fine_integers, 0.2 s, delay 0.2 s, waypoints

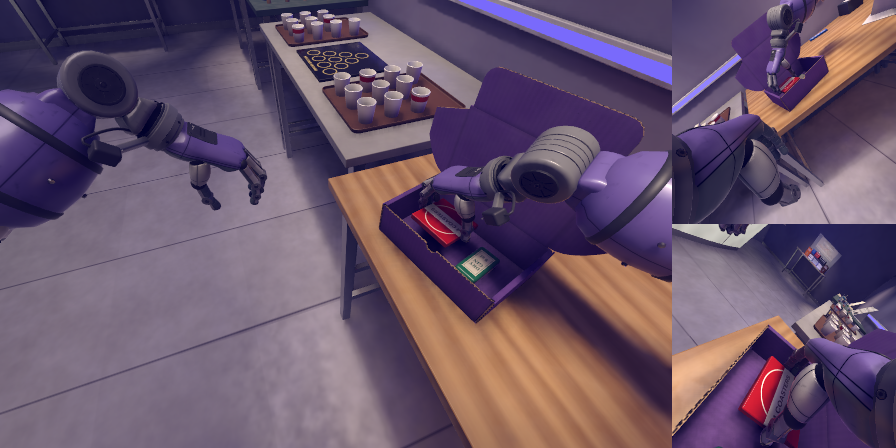R 548 -204 64, 7 -10 -99, 82 57 0, 84, tips 15 -5 125, 21 95 126, 4 95 125, -13 91 122. L 534 174 126, 0 1 -100, -29 96 1, 47, tips 15 -15 124, 21 -78 126, 4 -78 125, -13 -79 121. Base. Head 0 49. Camera 180 0 473, 65 0 -76, 0 -100 0
54821,-20413,6369,14118,26837,-826,8447,1491,-460,12465,2081,9476,12551,408,9499,12526,-1255,9127,12189,53420,17351,12592,4648,-31069,-127,4749,1527,-1548,12442,2090,-7780,12565,413,-7814,12505,-1256,-7860,12122,0,0,0,11,8600

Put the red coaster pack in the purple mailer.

54825,-20413,3169,14094,26824,-813,6968,1522,1352,12622,2022,8377,12653,413,8917,12510,-1309,8959,12135,53424,17283,12600,4649,-31069,-126,4727,1539,-1523,12444,2085,-7737,12561,417,-7819,12501,-1253,-7877,12125,8,21,-1,28,8600
